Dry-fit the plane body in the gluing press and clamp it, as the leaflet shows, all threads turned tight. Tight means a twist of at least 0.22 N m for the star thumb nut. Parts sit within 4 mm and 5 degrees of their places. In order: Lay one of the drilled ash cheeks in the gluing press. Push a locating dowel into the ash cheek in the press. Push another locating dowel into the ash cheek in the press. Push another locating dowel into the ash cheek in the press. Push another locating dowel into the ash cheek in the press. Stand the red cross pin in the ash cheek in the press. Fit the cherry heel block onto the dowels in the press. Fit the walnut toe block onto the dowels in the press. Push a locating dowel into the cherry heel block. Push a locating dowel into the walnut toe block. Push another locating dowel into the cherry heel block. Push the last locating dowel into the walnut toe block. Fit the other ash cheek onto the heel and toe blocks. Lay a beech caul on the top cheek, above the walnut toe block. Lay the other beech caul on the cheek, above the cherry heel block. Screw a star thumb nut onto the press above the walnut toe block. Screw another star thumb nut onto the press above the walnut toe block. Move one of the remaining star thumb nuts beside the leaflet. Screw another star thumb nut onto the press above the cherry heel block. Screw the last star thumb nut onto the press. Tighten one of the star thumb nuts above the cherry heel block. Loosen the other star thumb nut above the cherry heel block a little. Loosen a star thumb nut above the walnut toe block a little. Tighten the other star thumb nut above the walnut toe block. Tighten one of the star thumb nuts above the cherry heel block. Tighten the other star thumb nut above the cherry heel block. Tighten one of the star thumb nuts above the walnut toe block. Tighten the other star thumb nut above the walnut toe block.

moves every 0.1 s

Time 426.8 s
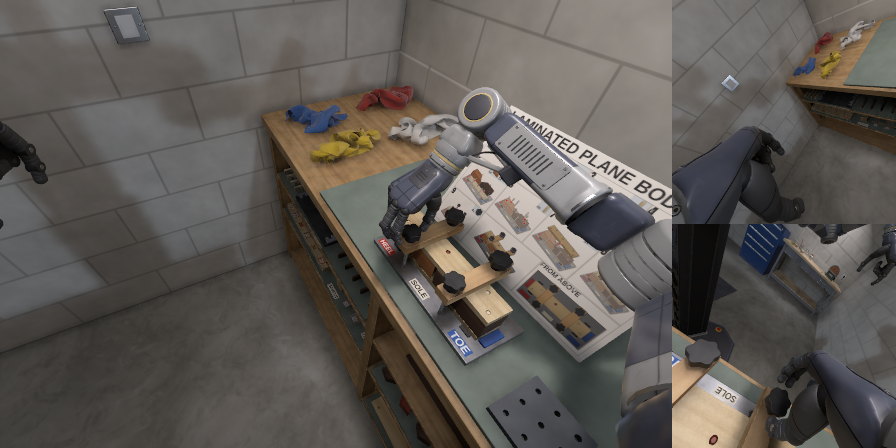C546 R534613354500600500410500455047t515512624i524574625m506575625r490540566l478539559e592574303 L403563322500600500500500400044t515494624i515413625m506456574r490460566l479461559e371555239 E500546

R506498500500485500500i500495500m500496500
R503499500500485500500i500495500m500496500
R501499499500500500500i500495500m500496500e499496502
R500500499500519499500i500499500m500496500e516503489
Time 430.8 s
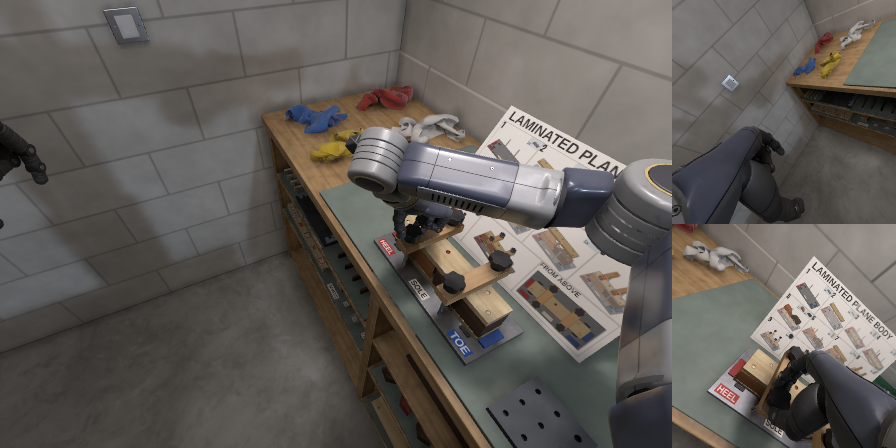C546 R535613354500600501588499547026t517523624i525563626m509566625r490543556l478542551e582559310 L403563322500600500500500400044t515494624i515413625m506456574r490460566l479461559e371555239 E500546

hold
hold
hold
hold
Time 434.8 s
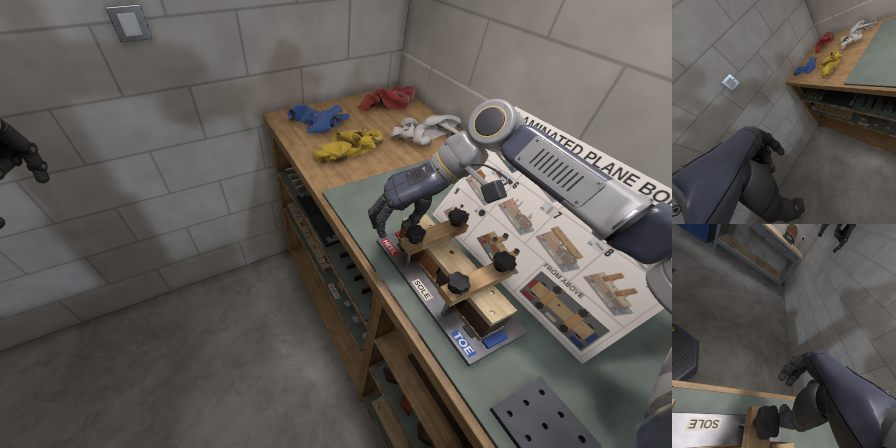C546 R529611354498600502400498495032t503533621i524579626m506579625r490540566l478539559e603571296 L404563322501600500500500400044t515494624i515413625m506456574r490460566l479461559e373555239 E500546

Rt523451499
Rt524454499
R519508496t519466502i500499500m500499500
R509508497t512477503
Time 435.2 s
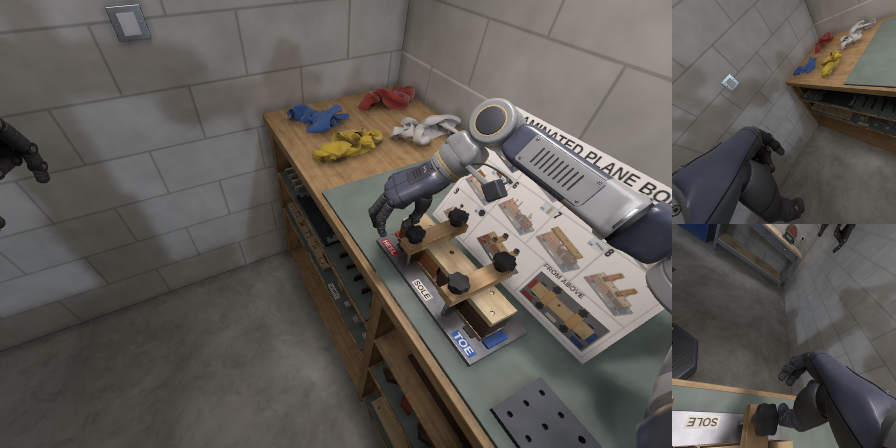C546 R530611355498600503400498496029t506535621i524579626m506579625r490540566l478539559e603571296 L404563322500600500500500400044t515494624i515413625m506456574r490460566l479461559e373555239 E500546

R497508498t509480503i500497500m500497500
R488506500t507477503i500499500m500499500
R484504501t510476503m500501500e487497511
R488496502t513478502i500501500
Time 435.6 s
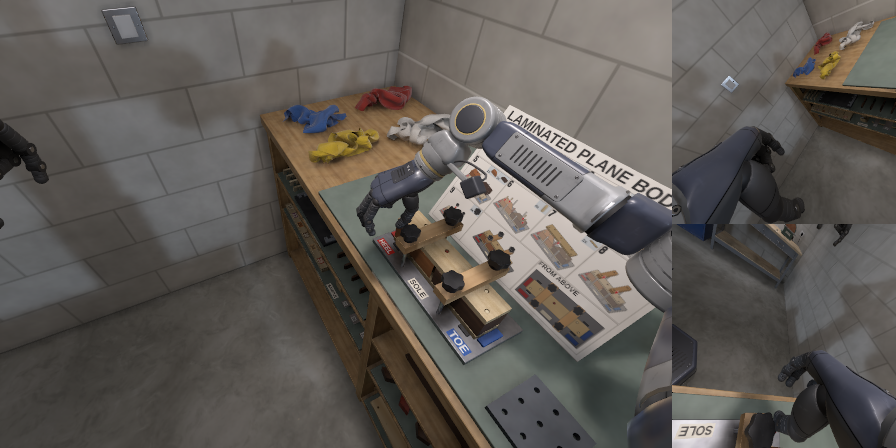C546 R522612356500600501400500497044t509519623i524577626m506578625r490540566l478539559e596570301 L403562322500600500500500400044t515494624i515413625m506456574r490460566l479461559e371555239 E500546

R495488501t513484501m500501500
R506486498t511489500
R516490495t506494500
R524495494t497505500
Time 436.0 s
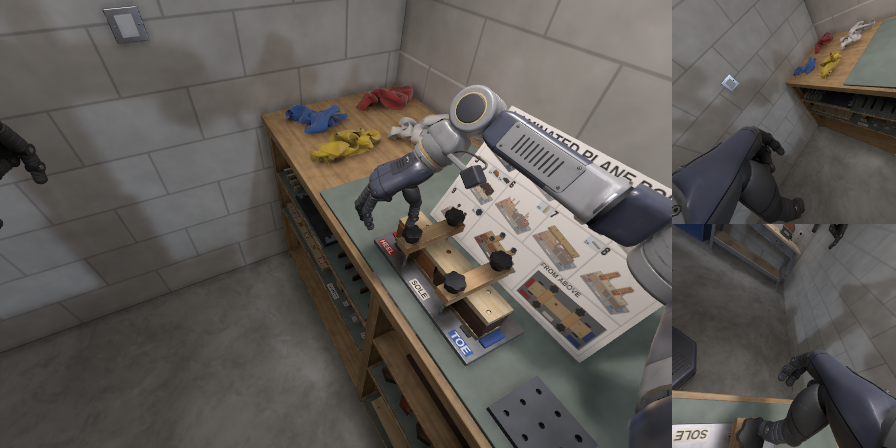C546 R523608356500600501400500498059t522504624i524578626m506579625r490540566l478539559e597568301 L403563322500600500500500400044t515494624i515413625m506456574r490460566l479461559e371555239 E500546

R528500495t493510500e514501488
R527502496t494509500e514501487
R523501495t497506500e511501490
R513500496
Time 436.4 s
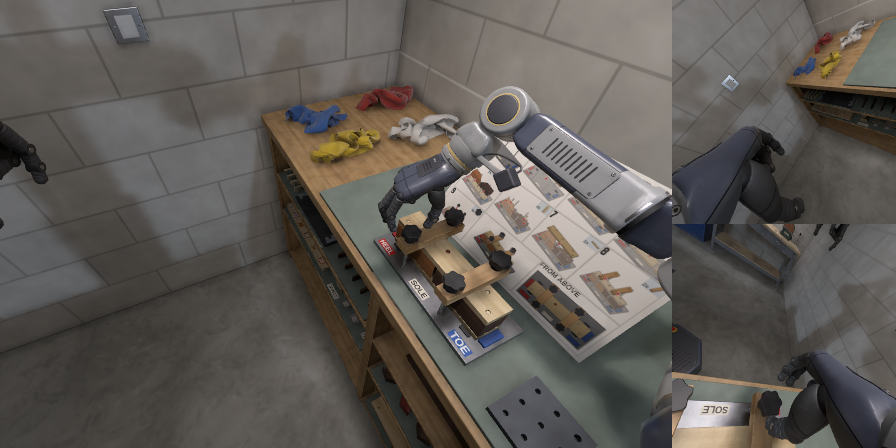C546 R533608355500600501400500498050t516513624i524578626m506579625r490540566l478539559e603569295 L403563322500600500500500400044t515494624i515413625m506456574r490460566l479461559e371555239 E500546

hold
R501499499
hold
R501500499500501500500t500504500i500495500m500496500
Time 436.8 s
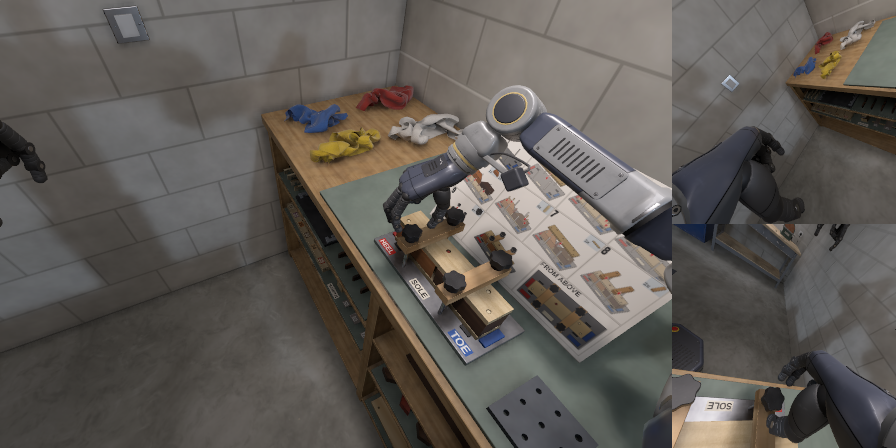C546 R535608354500600500400500498048t515515624i524578626m506578625r490540566l478539559e603569295 L403562322500600500500500400044t515494624i515413625m506456574r490460566l479461559e371555239 E500546

R500502499500507500500i500494500m500495500
R500505499500514501500t500504500i500494500m500495500
R500507498500517501500t500504500i500494500m500495500
R500507498500517500500t500504500i500494500m500495500e509500490
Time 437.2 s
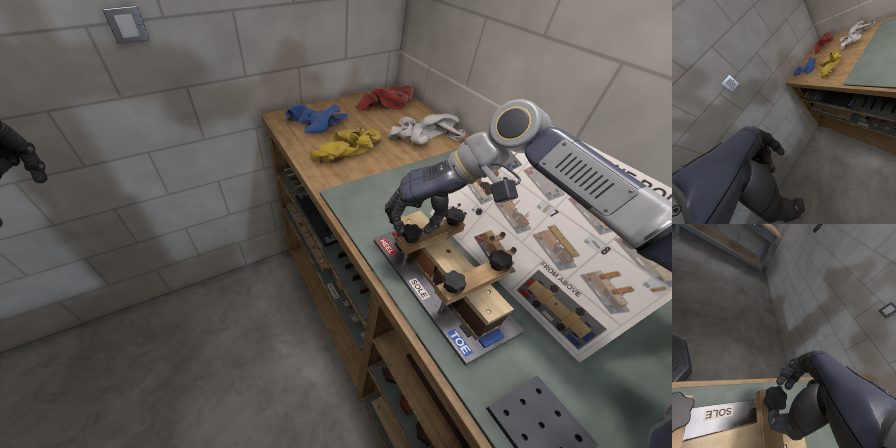C546 R535610354499600500402499519035t516521625i524569626m506572625r490540566l478539559e606570292 L403562322500600500500500400044t515494624i515413625m506456574r490460566l479461559e371555239 E500546

R500506499500517500500t500504500i500494500m500495500e508498491
R500506499501517500500t499504500i500498500m500495500e507498492
R500504500501517500500t499500500m500495500
R501502500500515500500t500501500i499497499m501500500
